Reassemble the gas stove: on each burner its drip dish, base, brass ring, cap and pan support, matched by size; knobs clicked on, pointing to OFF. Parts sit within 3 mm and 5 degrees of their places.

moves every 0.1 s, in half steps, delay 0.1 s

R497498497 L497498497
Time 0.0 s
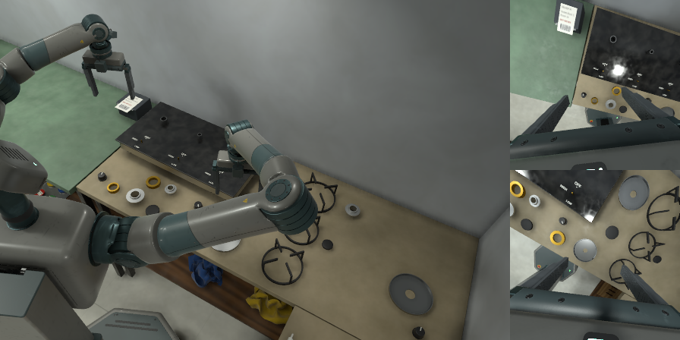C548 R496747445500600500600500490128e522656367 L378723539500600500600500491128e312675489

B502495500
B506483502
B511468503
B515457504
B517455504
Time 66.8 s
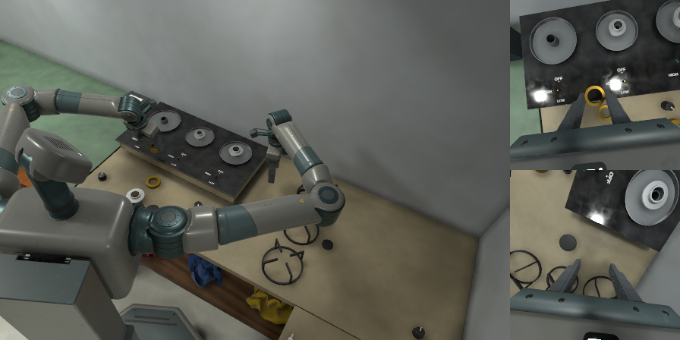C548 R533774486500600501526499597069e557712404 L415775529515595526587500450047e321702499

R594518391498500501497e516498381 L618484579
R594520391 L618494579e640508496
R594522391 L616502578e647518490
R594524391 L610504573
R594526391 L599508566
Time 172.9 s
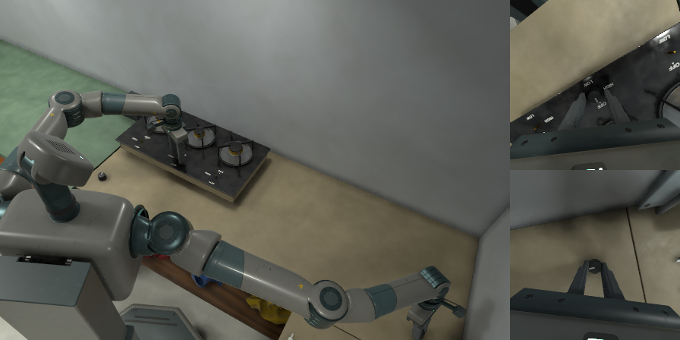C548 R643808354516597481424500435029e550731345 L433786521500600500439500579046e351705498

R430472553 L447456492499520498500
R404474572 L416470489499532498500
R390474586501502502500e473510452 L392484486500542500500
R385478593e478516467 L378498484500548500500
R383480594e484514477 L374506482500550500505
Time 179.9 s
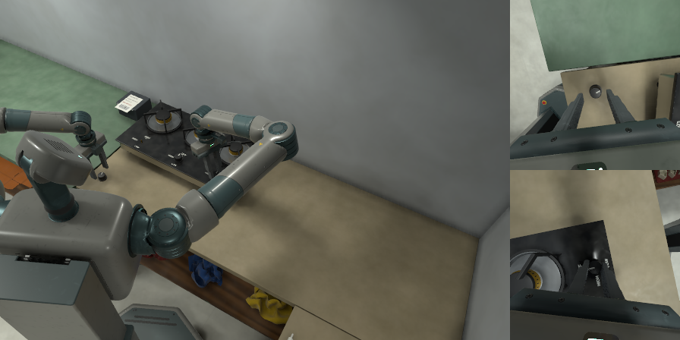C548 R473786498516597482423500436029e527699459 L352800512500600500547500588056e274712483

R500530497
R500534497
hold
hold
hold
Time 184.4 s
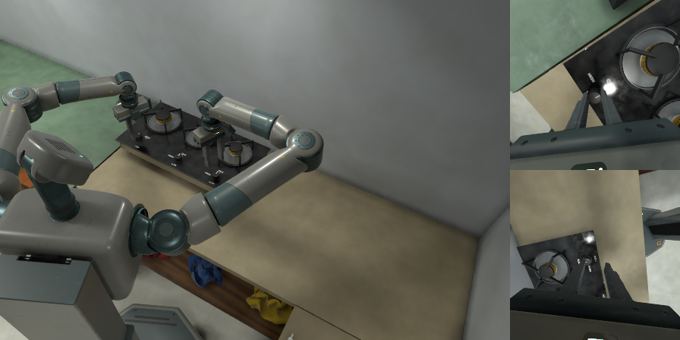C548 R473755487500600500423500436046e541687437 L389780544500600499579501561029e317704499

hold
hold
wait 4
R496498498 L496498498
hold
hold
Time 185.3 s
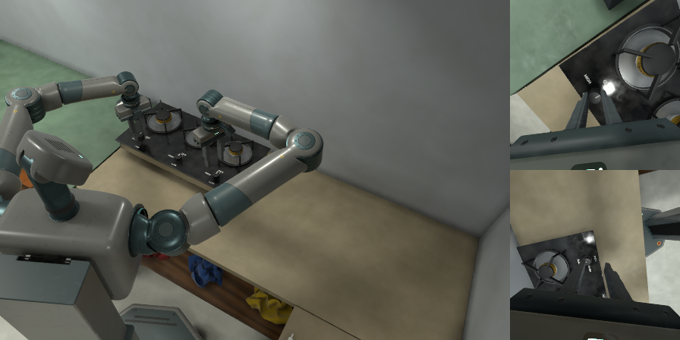C548 R473755487500600500423500436046e541687437 L390780545500600500580500560029e319704499

hold
L497498497
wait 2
L499508498
L499520498
L499528498
L499530498
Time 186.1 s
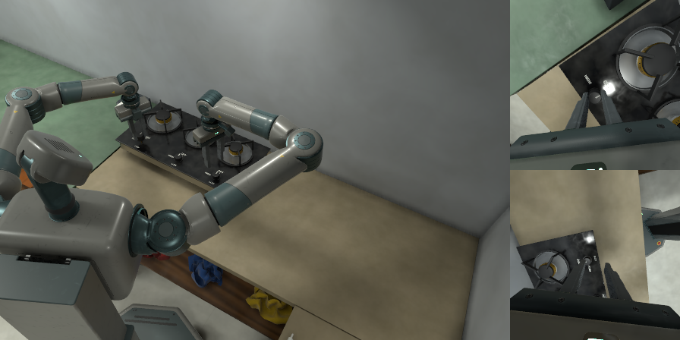C548 R473755487500600500423500436046e541687437 L390781545500600500580500560029e319705499

L499524498
L497516497
R496496498 L497508497
hold
hold
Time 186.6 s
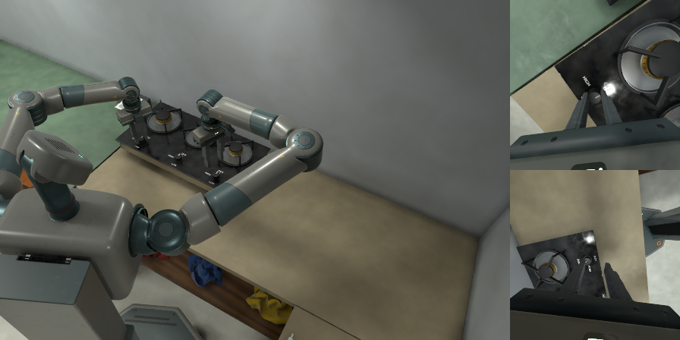C548 R473755488500600500423500436046e541687437 L390786545500600500580500560029e319707499

hold
L497504497
L497512497
L497518497
L497524497
L497528497
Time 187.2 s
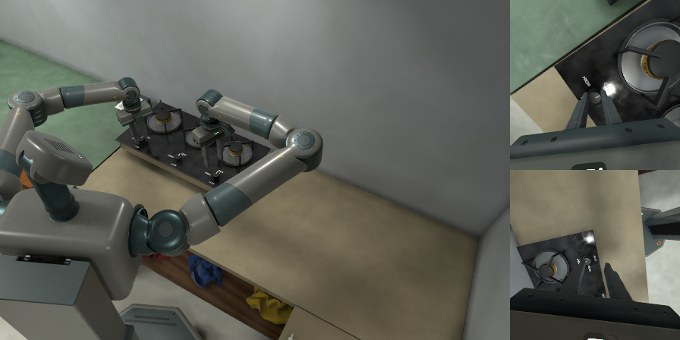C548 R473754487500600500423500436046e541687438 L390787545500600500580500560029e319708499

L497532497
R498500501
hold
hold
L495520497
L495508497e503496500
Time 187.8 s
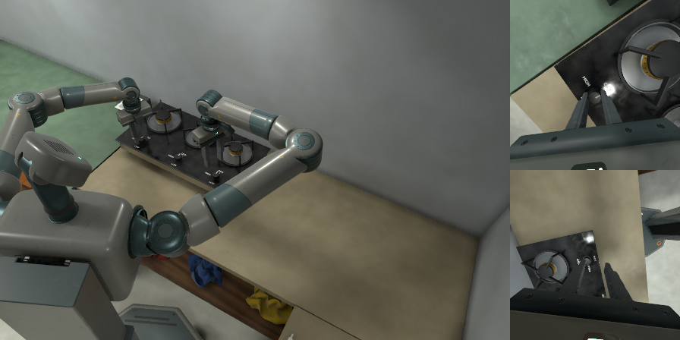C548 R473755487500600500423500436046e541687438 L391787545500600501580499560029e319708499

L495502497e503492500
L496498495e503494500
L497496497
L497494497
hold
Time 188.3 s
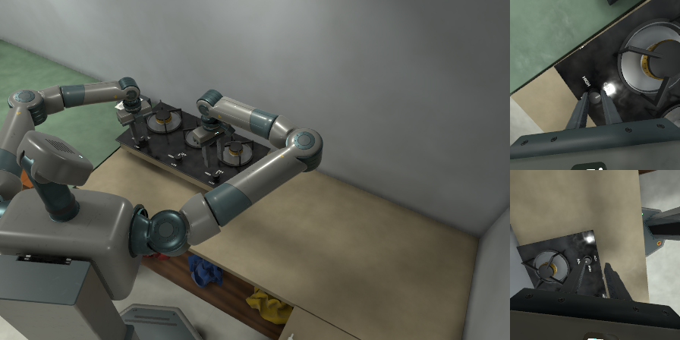C548 R473755488500600500423500436046e541687438 L390787545500600500580500560029e319707499

hold
L497496497
hold
hold
L497506497
L497516497
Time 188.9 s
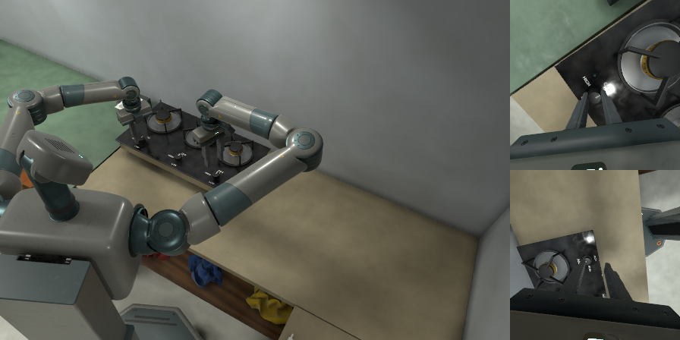C548 R473755488500600500423500436046e541687438 L390786545500600500580500560029e319706499

L497524497
L497528497
L497534497
L497536497
L496538498
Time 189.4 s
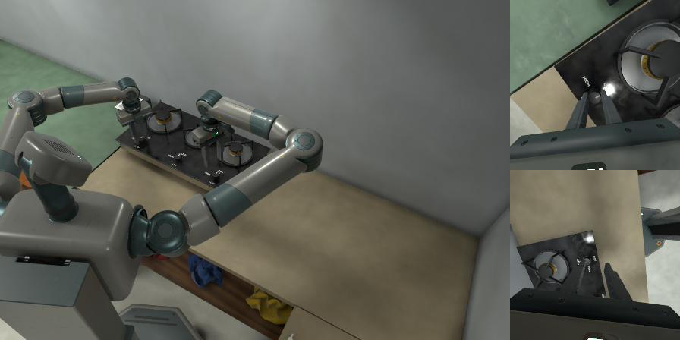C548 R473754487500600500423500436046e541687438 L390787545500600501580499560029e319707499

hold
hold
hold
L496520495
L496508495
L496500495
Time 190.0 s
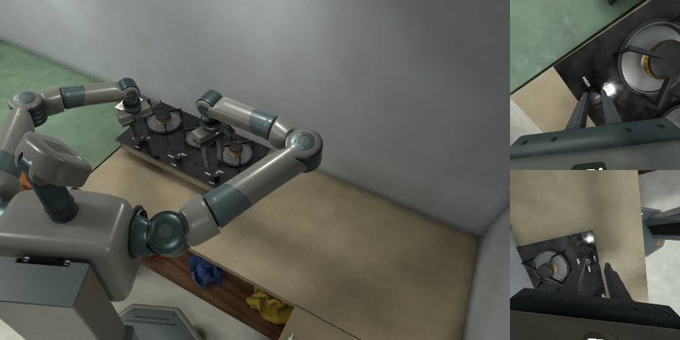C548 R473755487500600500423500436046e541687438 L390787546500600501580500560029e320708499

L496496495
L496494495
hold
hold
hold
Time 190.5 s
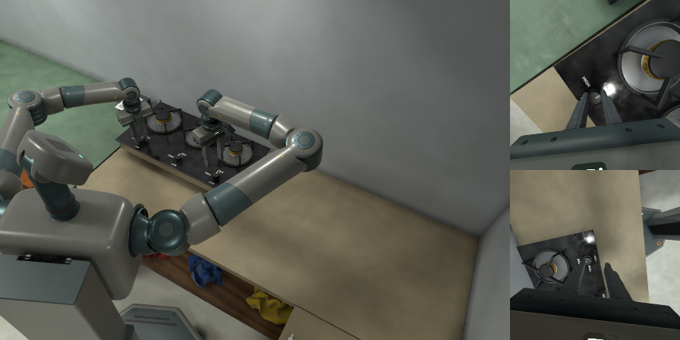C548 R473755488500600500423500436046e541687438 L390787546500600500580500560029e319707499

L497494497500500500517
hold
L497494497
hold
L499488498
L497472497
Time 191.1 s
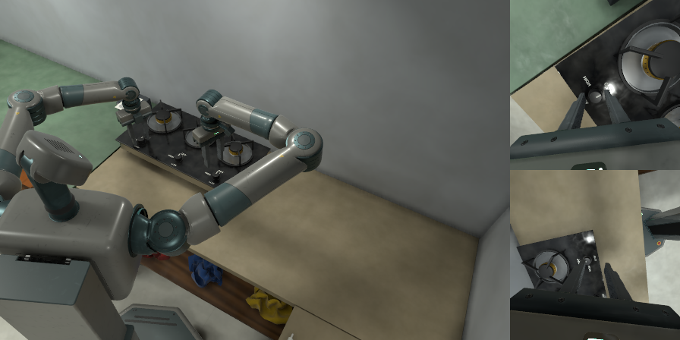C548 R473754487500600500423500436046e541687438 L390786545500600500580500560046e319707499

L488444492
L473416480
L455402465
L435398453
L419410440
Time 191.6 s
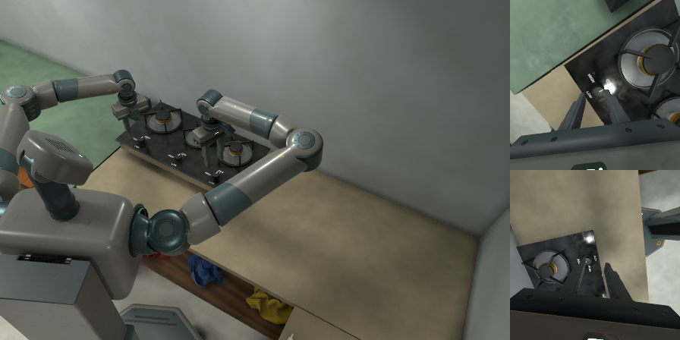C548 R473755488500600500423500436046e541687438 L387775543500600501580499560046e314700498

L408420433
L400434427
L397444422e395466455
L394454419
L393460417
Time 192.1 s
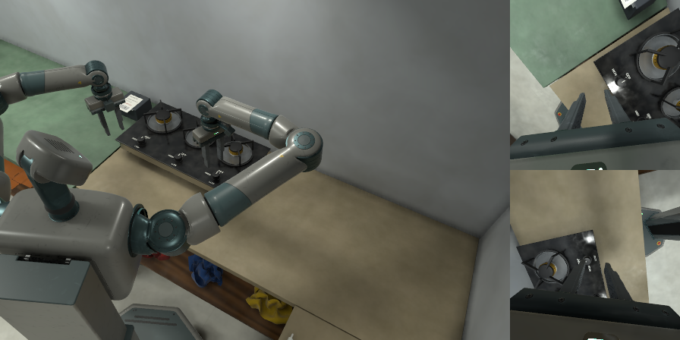C548 R473755488500600500423500436046e541687438 L370759530500600501580499560046e293691491

L395472421
L404482428
L420492441
L440500453
L460504468
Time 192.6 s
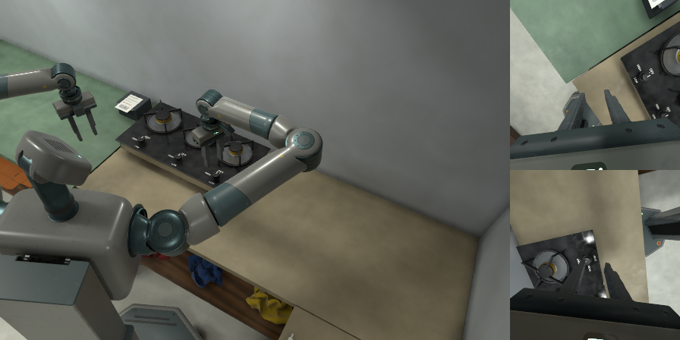C548 R472754487500600500423500436046e541687438 L350754515501600501580499560046e272689479

L475504479
L487504487
L492502494
hold
hold
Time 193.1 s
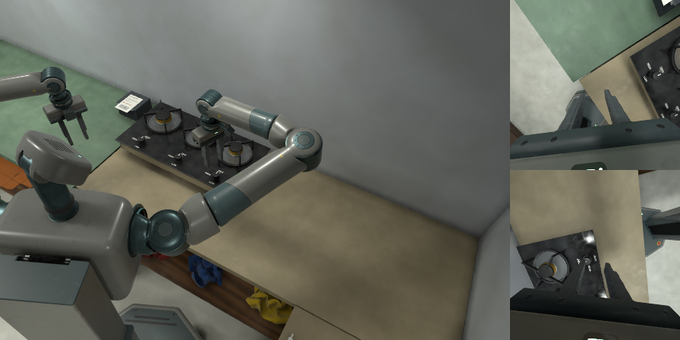C548 R472755488500600500423500436046e541687438 L344755511500600500580499560046e267690475

hold
L500498497
hold
hold
L503498497
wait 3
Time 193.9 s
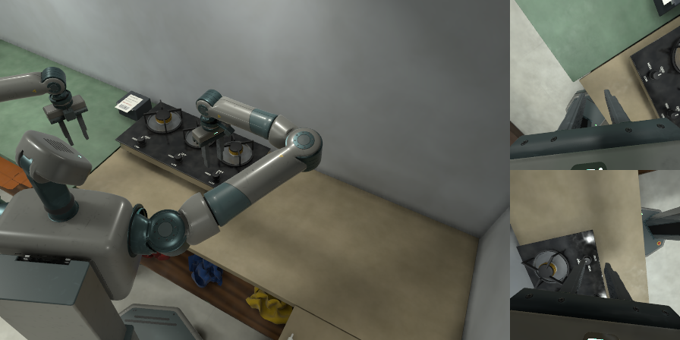C548 R472755488500600500423500436046e541687438 L344755511500600500580500560046e267690475

hold
hold
hold
hold
hold
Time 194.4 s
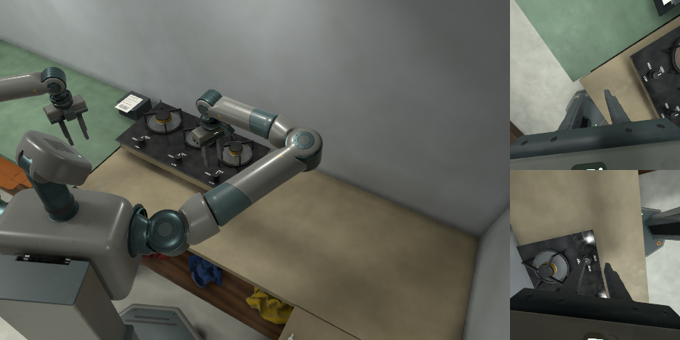C548 R472755488500600500423500436046e541687438 L344755511500600500580500560046e267690475

hold
hold
hold
hold
hold
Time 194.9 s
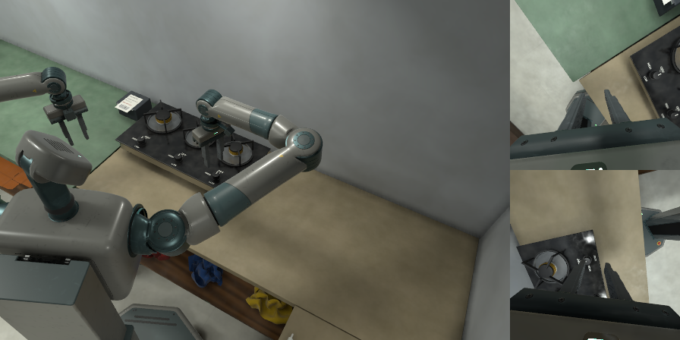C548 R472755488500600500423500436046e541687438 L344755511500600500580500560046e267690475

done
